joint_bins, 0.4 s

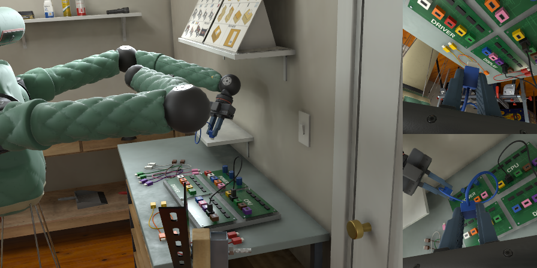R joints 97 34 -88 131 -128 91 118, 669 1 361, 71 8 -70, -23 -92 -33, 19. L joints 101 30 -110 81 -44 87 75, 815 90 247, -51 -29 -81, 53 -85 -3, 19. Torso joints 776. Base. Camera 262 -1561 745, 28 92 -28, 95 -31 -5

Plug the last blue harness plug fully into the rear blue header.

112 137 93 139 74 122 108 0 115 114 126 105 120 157 78 0 130 128 128 128
